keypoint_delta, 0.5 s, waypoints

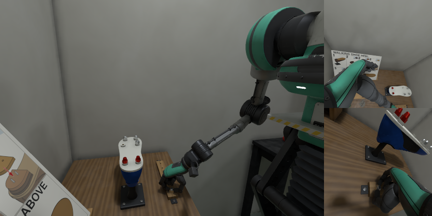R 50 481 537, 0 100 0, -96 1 29, 5, tips 18 32 106, 18 60 109, 7 44 70, -10 40 62, -21 39 56. L -37 -151 229, -13 68 72, 85 -29 43, 96, tips 15 12 123, 21 -106 124, 4 -106 125, -13 -107 122, -28 -104 102. Base. Camera 494, 1 24 97, 100 -2 0

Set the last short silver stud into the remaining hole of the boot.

R498440501497499502506499499t500503499i500495498m500500496r500501496l500501496 L500500500 B500500500
